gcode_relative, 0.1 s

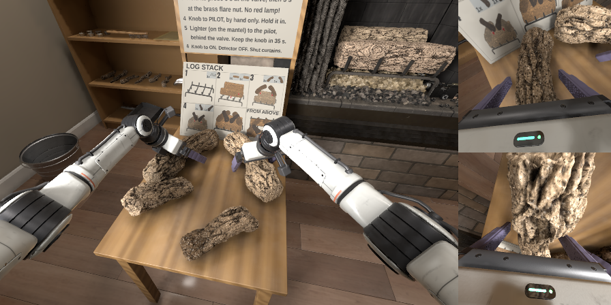R 702 -22 482, 46 19 -87, -37 93 0, 128. L 742 217 483, 54 -32 -78, -52 -86 0, 128. Base. Head 6 40. Camera 155 8 992, 76 8 -64, 10 -100 0

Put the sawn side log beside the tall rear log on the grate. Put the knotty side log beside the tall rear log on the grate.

T1 G91 G1 X0.0 Y0.0 Z0.0 A0.0 B0.0 C0.0 S88.0
T2 G91 G1 X0.0 Y0.0 Z0.0 A0.0 B0.0 C0.0 S88.0
